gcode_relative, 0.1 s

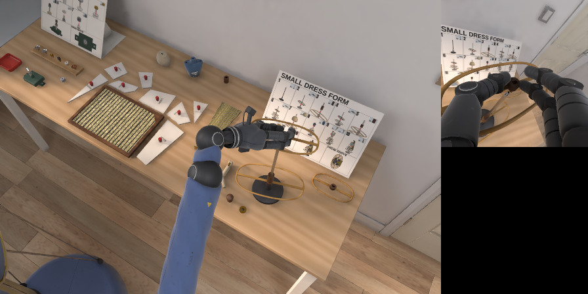R 982 -205 1165, 89 -10 -44, 7 -93 37, 19, tips 0 -18 179, 15 26 178, -15 20 182. Base. Camera 487 -630 2087, 28 44 -85, 84 -54 0

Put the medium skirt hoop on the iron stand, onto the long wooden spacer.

G91 G1 X-1.5 Y0.0 Z-1.7 A0.0 B0.0 C0.0 S3.3
